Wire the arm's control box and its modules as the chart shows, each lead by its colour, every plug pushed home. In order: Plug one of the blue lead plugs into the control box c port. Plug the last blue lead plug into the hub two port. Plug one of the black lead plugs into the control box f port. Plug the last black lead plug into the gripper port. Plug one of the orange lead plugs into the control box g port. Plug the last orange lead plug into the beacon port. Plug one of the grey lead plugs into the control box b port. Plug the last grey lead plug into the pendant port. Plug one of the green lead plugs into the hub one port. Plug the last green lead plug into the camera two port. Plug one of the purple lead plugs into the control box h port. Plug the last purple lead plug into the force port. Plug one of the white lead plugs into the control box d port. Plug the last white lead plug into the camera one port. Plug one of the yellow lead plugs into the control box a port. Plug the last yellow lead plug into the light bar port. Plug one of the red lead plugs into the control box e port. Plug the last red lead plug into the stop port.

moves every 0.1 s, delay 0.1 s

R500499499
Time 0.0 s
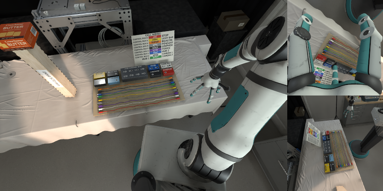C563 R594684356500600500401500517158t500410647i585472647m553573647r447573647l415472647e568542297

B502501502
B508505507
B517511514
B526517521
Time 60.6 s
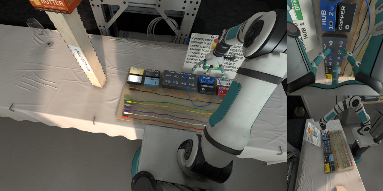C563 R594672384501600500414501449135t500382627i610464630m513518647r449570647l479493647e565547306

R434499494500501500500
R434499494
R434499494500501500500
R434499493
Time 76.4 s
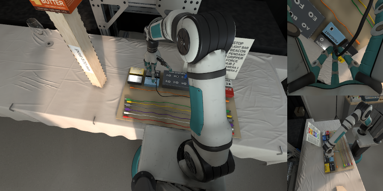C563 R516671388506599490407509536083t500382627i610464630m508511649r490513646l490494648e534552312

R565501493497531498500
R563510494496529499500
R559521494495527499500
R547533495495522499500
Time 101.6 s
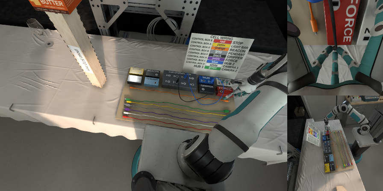C563 R662705361497600501590502544083t500382627i612464629m506509647r488516648l489492648e606577307

hold
hold
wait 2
R496501500
R495502500
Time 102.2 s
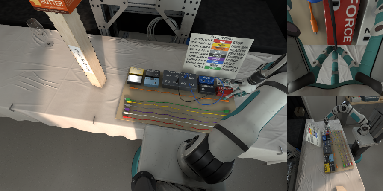C563 R662706361497600501590502544081t500382627i612464629m506509647r490513647l489492648e606577307

R493503501
R491503501
hold
hold
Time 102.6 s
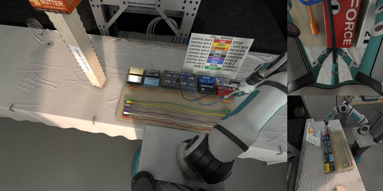C563 R660707361497600501590502545082t500382627i612464629m504512648r490513647l489493648e605578308

R499498499
R502496499
R501496499
hold
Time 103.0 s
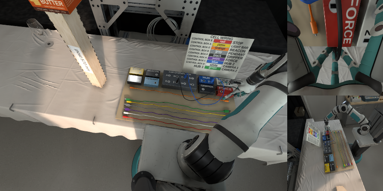C563 R661706361497600500590503544082t500382627i612464629m505510647r490513647l490491648e606578308

R499498499
hold
R498496499
R498488500
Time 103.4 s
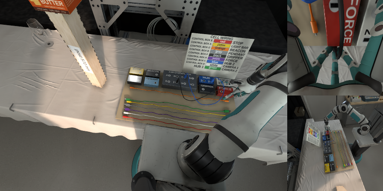C563 R661706361497600500590503544082t500382627i612464629m506510647r490513647l491491648e606578307

R498478500500499500500
R495466500500497500500
R492456500500494501500
R488447501500491501500
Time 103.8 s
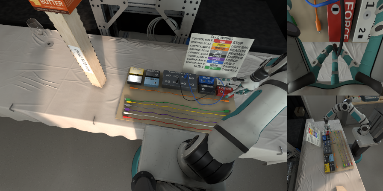C563 R660693361497600501587503549081t500382627i612464629m506509647r490513647l492490647e602569305

R483444502500487502500
R470452505500476503500
R458466507499466504500
R450482509498460504500
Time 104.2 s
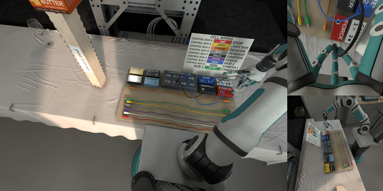C562 R650675363494600500572505570081t500382627i612464629m506509647r490513647l492490647e595559301

R447493510498457504500
R445500511497455504500
R446504510497456504500
R449516510497459503500
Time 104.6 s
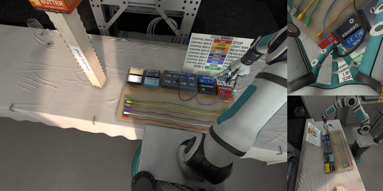C563 R628672367492599491515510598081t500382627i612464629m506509647r490513647l492490647e585554303

R454529509497462502500
R462539507497470502500
R473540505498478501500
R483531503499486501500
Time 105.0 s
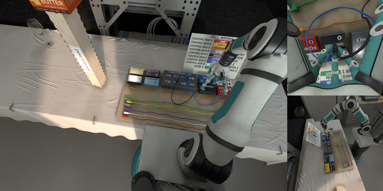C563 R610685371495598483465515593081t500382627i612464629m506509647r490513647l492490647e578557311

R490519501499492501500
R496508500500496500500
hold
hold
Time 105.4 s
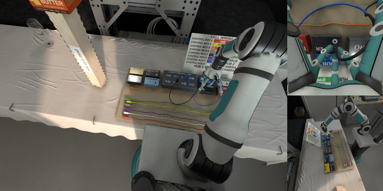C563 R606693372497598481455516588081t500382627i612464629m506509647r490513647l492490647e577561316

hold
hold
hold
R500504497504501503500
R501509496506502505500
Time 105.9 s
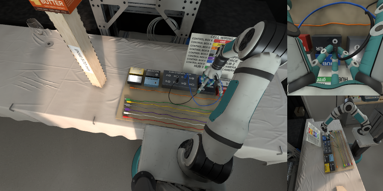C563 R606693371496598483455513588081t500382627i612464629m506509647r490513647l492490647e578561315

R502510496505501504500
R501508497502500502500
R500506498
R500504500
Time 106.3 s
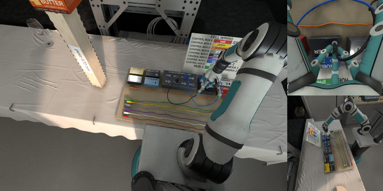C563 R607697371492599487456508589081t500382627i612464629m506509647r490513647l492490647e580562315

R500503500
R500503500
R500503499
R500503499
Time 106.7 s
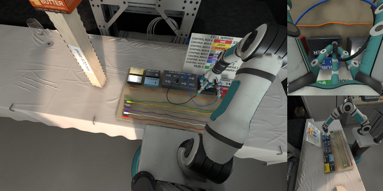C563 R607699371492599487456508589081t500382627i612464629m506509647r490513647l492490647e580563316

hold
hold
hold
R500502499
R500504499
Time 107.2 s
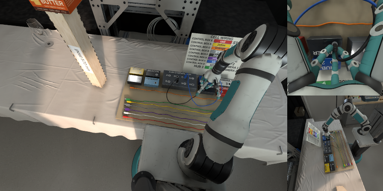C563 R607700371492599487456508589081t500382627i612464629m506509647r490513647l493489647e580564316

R500506498
R500507498
R500507498
R499507498
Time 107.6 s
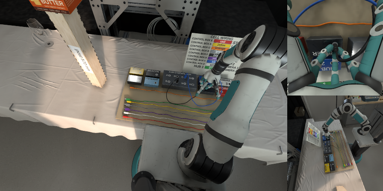C563 R607701371492599488456508589081t500382627i612464629m505509647r490513647l495489646e581564317

R499508498
R499507498
hold
Rr501500500l506508496
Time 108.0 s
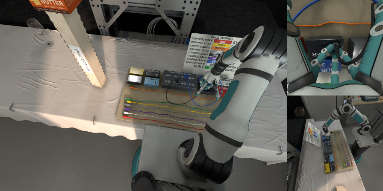C563 R607703371492599488456507589080t500382627i612464629m503509646r490513647l497488644e581565318

R498501497l507507495
R498498497l508507494
R499497497l509507494
R499498498l510506493
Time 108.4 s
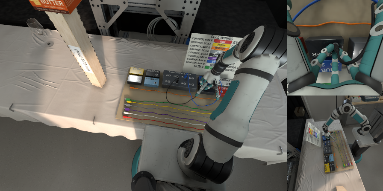C563 R607702371492599488456507589080t500382627i612464629m503509646r490513647l497488644e580565317

hold
hold
Rm504505501r496506500l494498501
hold
Rm504505501l493499501
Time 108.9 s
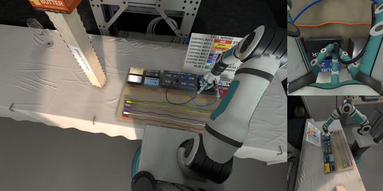C563 R607702371492599488456508589084t500382627i612464629m504511646r488516647l495487644e581565317

Rm504505500r496505499l493500501
Rm505504500r496505499l492503501
Rm506504500r496506500l491505501
Rr495507501l491504501
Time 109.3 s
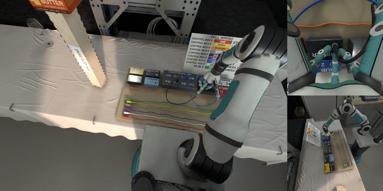C563 R607702371492599487456508589095t500382627i612464629m510517647r483523646l485489646e581565317

Rm503501500l494503501
hold
Rr497505500
Rr497506500
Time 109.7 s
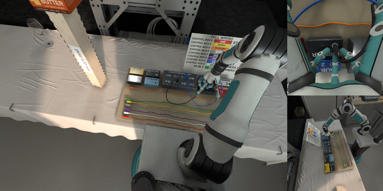C563 R607702371492599487456508589100t500382627i612464629m513518647r480527647l479492647e581565317

Rr496506500
R500498499
R499492497504500498500r499502501
R498486494507500495500r501498501
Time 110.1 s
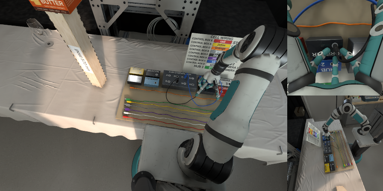C563 R606701370493599489456506589104t500382627i612464629m513518647r477532647l479492647e580563316

R498484493508500494500r502496500
R498487494508499495500r502496500l499501500
R499492497505499497500
R500496498502500499500
